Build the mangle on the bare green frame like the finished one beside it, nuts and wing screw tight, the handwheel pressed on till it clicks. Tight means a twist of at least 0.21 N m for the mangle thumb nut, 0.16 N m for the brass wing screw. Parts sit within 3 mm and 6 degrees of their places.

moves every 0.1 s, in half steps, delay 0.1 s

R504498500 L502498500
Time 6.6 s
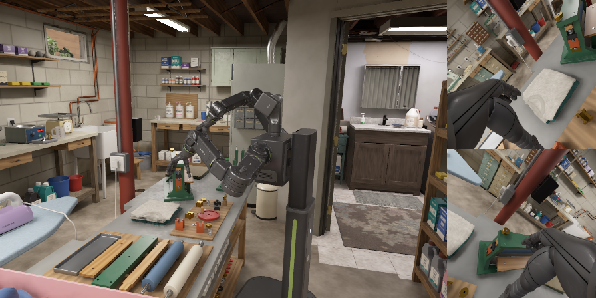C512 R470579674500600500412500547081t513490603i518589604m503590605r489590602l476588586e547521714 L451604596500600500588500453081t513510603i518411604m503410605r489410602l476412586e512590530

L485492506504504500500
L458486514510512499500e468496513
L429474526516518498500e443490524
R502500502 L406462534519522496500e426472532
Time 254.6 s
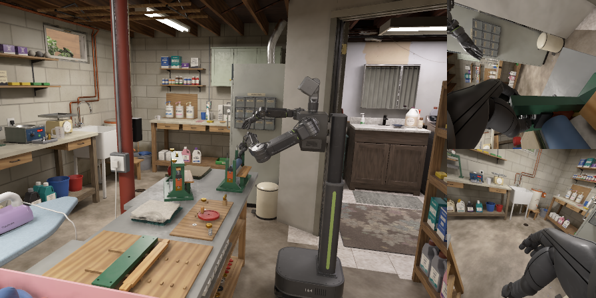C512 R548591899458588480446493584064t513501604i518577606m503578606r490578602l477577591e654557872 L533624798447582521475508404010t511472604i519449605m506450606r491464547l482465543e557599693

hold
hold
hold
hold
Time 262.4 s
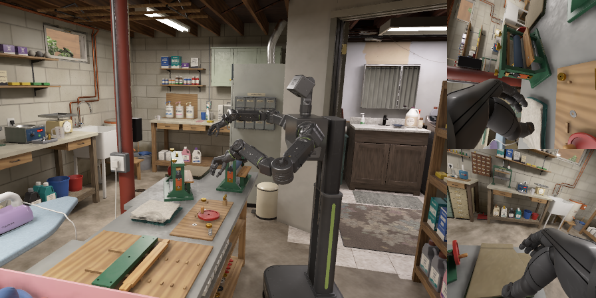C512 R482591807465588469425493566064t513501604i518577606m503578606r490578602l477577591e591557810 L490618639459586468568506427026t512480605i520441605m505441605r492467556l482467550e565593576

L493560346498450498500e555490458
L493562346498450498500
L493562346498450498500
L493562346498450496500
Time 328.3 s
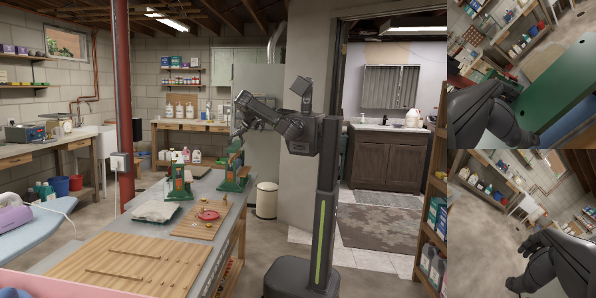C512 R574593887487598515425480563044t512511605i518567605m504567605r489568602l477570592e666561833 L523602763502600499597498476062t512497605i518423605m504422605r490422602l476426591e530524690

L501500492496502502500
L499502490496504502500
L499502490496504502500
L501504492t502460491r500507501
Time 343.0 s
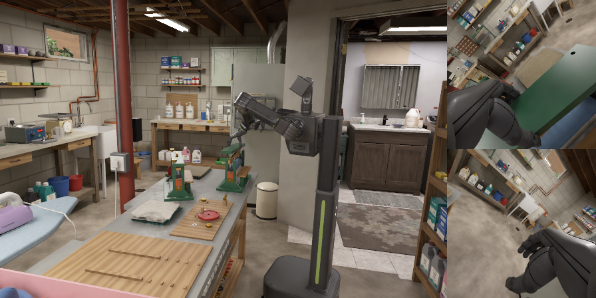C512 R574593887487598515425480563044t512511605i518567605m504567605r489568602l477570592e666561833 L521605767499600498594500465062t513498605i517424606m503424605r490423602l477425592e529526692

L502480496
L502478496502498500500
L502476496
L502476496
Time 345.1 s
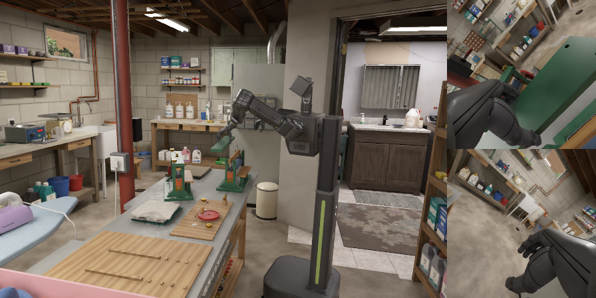C512 R574593887487598515425480563044t512511605i518567605m504567605r489568602l477570592e666561833 L502592737499600495595499469062t514497605i517423606m503423605r489423602l477428593e528522660

L476494459
hold
hold
hold
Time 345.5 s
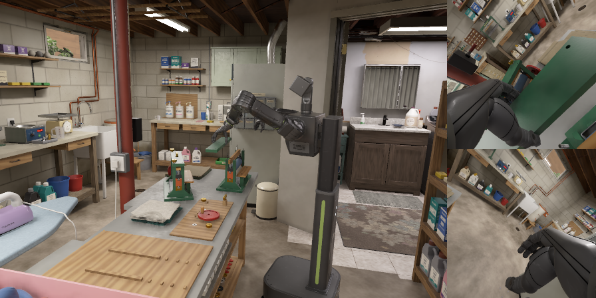C512 R574593887487598515425480563044t512511605i518567605m504567605r489568602l477570592e666561833 L496592729499600493595499470062t513497605i517423606m503423606r489423602l477428593e528523653

hold
hold
B498503500
B492510500
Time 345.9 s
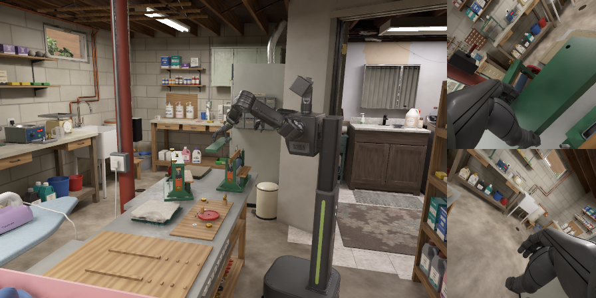C512 R574593887487598515425480563044t512511605i518567605m504567605r489568602l477570592e666561833 L496592729499600493595499470062t513497605i517423606m503423606r489423602l477428593e528523653

B483521499
B475531499
B469540499
L503494486 B464545499
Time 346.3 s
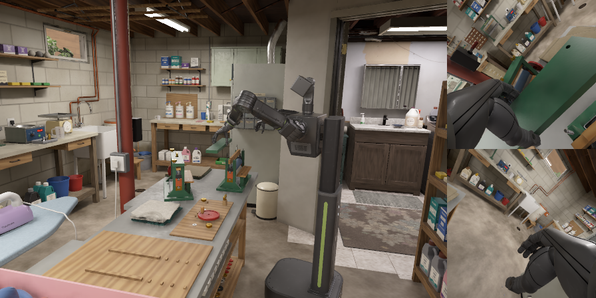C512 R576594878487598514425481563044t512511605i518567605m504567605r489568602l477570592e668561823 L498592720499600492595498469062t513497605i517423606m503423606r489423602l477428593e530523642

B462547498
L502496502498500500500 B463546498
B466543498
B470538499
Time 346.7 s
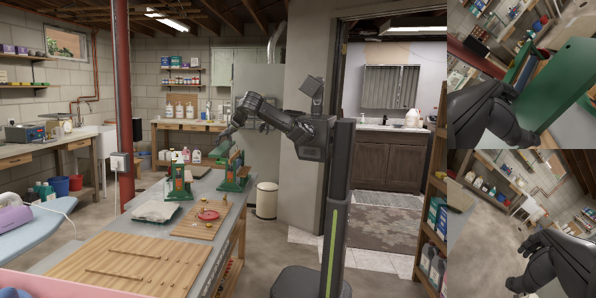C512 R581593851487598515425480563044t512511605i518567605m504567605r489568602l477570592e673561797 L502592693499600493595499469062t513497605i517423606m503423606r489423602l477428593e534523617

B477530499
B485519499
B493508500
hold
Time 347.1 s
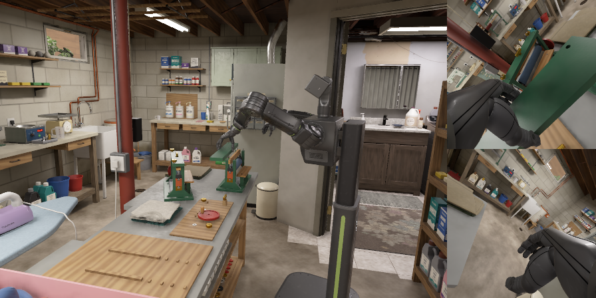C512 R584592833487598515425480564044t512511605i518567605m504567605r489568602l477570592e675561780 L505592676499600493595498469062t513497605i517423606m503423606r489423602l477428593e536523601

hold
hold
hold
hold
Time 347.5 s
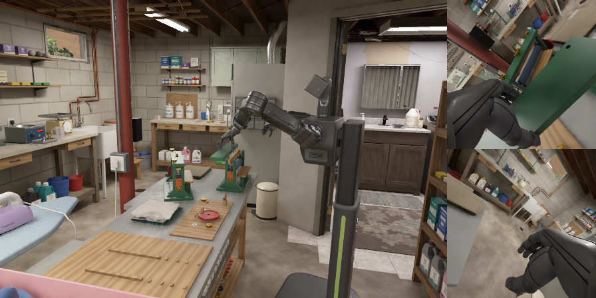C512 R584594835487598515425481564044t512511605i518567605m504567605r489568602l477570592e676561780 L505592679499600492595498469062t513497605i517423606m503423606r489423602l477428593e536523601

hold
hold
hold
hold
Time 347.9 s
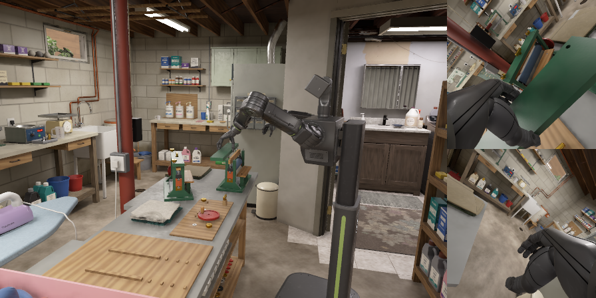C512 R585593834487598515425480564044t512511605i518567605m504567605r489568602l477570592e676561780 L505592677499600493595498469062t513497605i517423606m503423606r489423602l477428593e536523601

hold
hold
hold
hold
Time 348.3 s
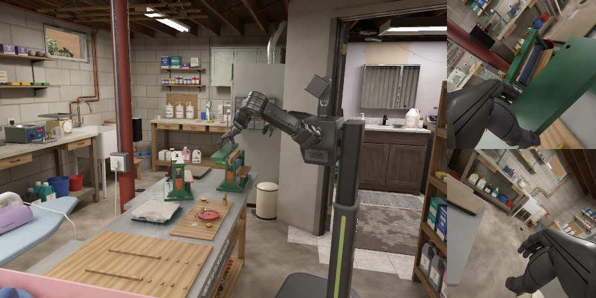C512 R585593834487598515425480564044t512511605i518567605m504567605r489568602l477570592e676561780 L505592677499600492595498469062t513497605i517423606m503423606r489423602l477428593e536523601

R488518485509500507500t500498500i500502500m500502500r500502500l500502500
R473540471521498512500
R457560455532496520500
R448572444538496524500
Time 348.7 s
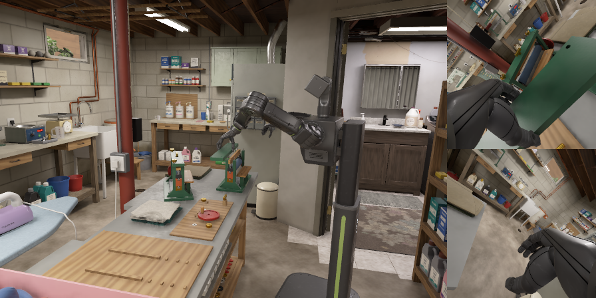C512 R583596833484597519426476563046t512510605i518569605m503568605r489569602l477571592e676561780 L505592677499600492595498469062t513497605i517423606m503423606r489423602l477428593e536523601

R440578437539494528500
R437580433539492528500
R433582432531486530500
R431584432521482528500
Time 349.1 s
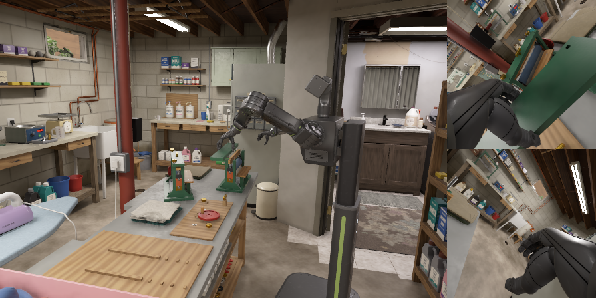C512 R573608825472588539430454554047t512509605i518569605m503569605r489570602l477572592e675566780 L505592677499600492595498469062t513497605i517423606m503423606r489423602l477428593e536523601

R429588432505476527500
R427592434493470525500
R425594435485466525500
R422592439482464522500e437574491
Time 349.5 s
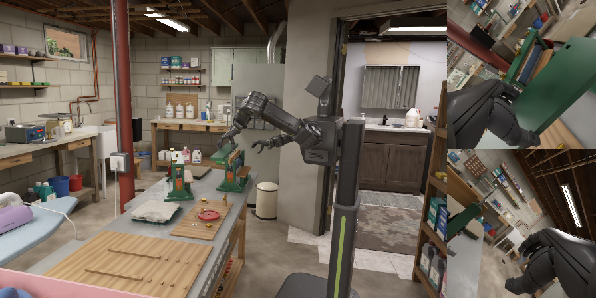C512 R561622815454580540432440542047t512509605i518569605m503569605r489570602l477572592e668574781 L505592677499600492595498469062t513497605i517423606m503423606r489423602l477428593e536523601

R421584451482466520500
R423572466484468516500
R436556481487476513500
R452540493491482509500
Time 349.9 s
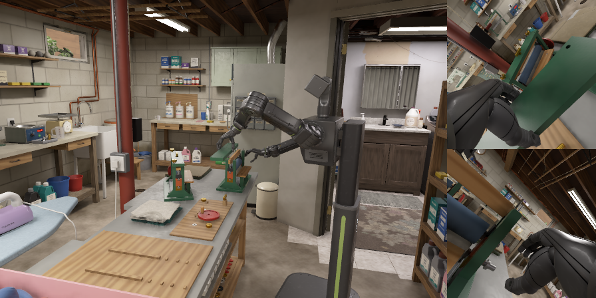C512 R547636806439576522432435535047t512509605i518569605m503569605r489570602l477572592e658587779 L505592677499600492595498469062t513497605i517423606m503423606r489423602l477428593e536523601

R472524499
hold
R498502500498500502500
hold
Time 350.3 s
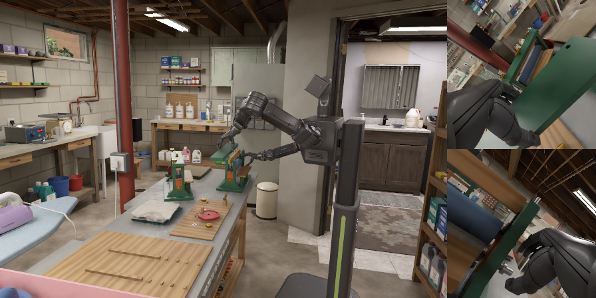C512 R540641805435575514432434532047t512509605i518569605m503569605r489570602l477572592e652596775 L505592677499600492595498469062t513497605i517423606m503423606r489423602l477428593e536523601

hold
hold
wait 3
R502494496
hold
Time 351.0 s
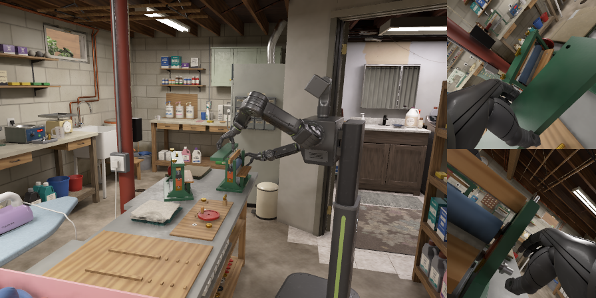C512 R540641805434574513432434533047t512509605i518569605m503569605r489570602l477572592e652597774 L505592677499600492595498469062t513497605i517423606m503423606r489423602l477428593e536523601

hold
R500496496
hold
hold
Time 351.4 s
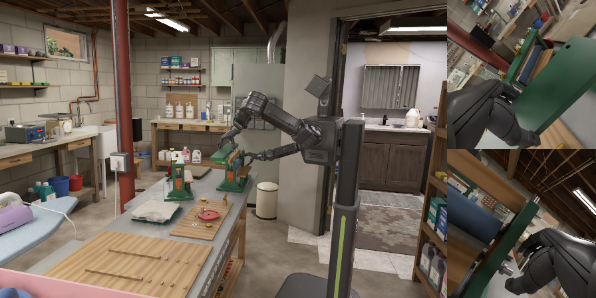C512 R540641805434574513432434533047t512509605i518569605m503569605r489570602l477572592e652597775 L505592677499600492595498469062t513497605i517423606m503423606r489423602l477428593e536523601

hold
R501498492
R501498488
R500498486
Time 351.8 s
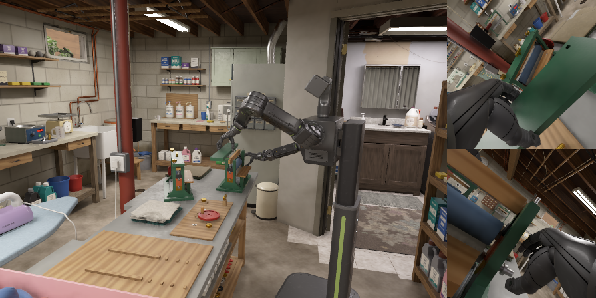C512 R540641805434574513432434533047t512509605i518569605m503569605r489570602l477572592e652597775 L505592677499600492595498469062t513497605i517423606m503423606r489423602l477428593e536523601

R500498486
R499498488
R499498488
hold
